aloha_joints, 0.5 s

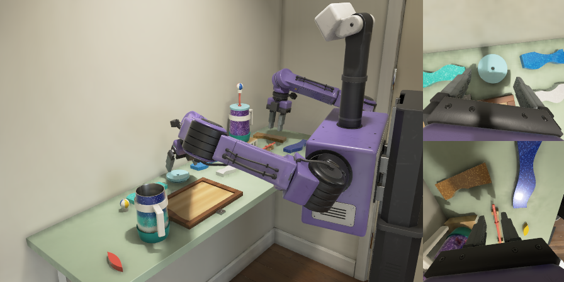R joints 149 96 48 109 -42 -126 -18, 418 -469 96, 10 8 -99, -97 22 -8, 34. L joints 114 21 65 89 79 57 22, 611 -3 75, 45 -28 -85, -53 -85 0, 94. Torso joints 565. Base. Camera -101 1101 659, 44 -82 -36, -89 -46 -3
[1.992, 0.366, 1.135, 1.551, 1.382, 0.993, 0.386, 1.00, 2.607, 1.681, 0.832, 1.894, -0.738, -2.203, -0.310, 0.36, 0.565, 0.000, 0.000, 0.000]

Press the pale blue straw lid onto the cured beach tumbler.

[1.918, 0.311, 1.124, 1.460, 1.369, 0.946, 0.383, 1.00, 2.608, 1.682, 0.832, 1.894, -0.738, -2.203, -0.311, 0.36, 0.565, 0.000, 0.000, 0.000]
